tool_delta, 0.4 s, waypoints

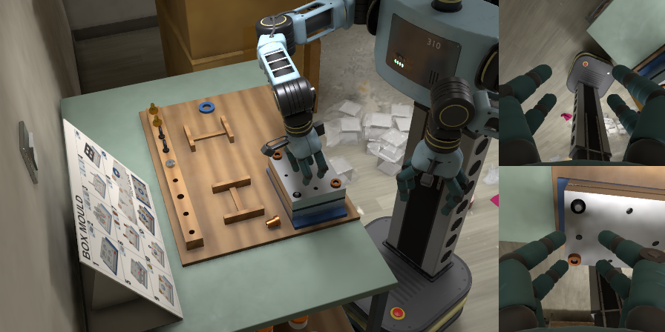R 101 884 929, 17 98 7, -40 1 92, 32, tips 19 -24 131, 19 25 131, -19 24 131, -19 -24 131. L 313 790 751, 0 100 0, -88 0 48, 61, tips 19 39 131, 19 -39 131, -19 -38 131, -19 38 131. Base. Camera 1037, -2 68 73, 100 4 0

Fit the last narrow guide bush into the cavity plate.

R500498500500500500499t500500500i500499499m500500500r500500500 L501498501500500500501r500500500 B499599385
